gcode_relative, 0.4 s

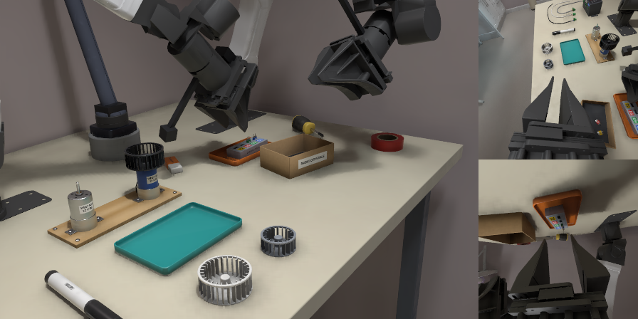R 229 100 70, 5 72 -70, -100 5 -2, 44. L 419 75 183, -2 -88 -48, -92 21 -34, 17. Camera 772 -553 325, -59 72 -36, 78 62 -4

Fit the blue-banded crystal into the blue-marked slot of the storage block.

T1 G91 G1 X-0.2 Y-9.7 Z35.8 A0.0 B-0.1 C-0.3 S43.7
T2 G91 G1 X0.0 Y0.0 Z0.0 A0.0 B0.0 C0.0 S16.5
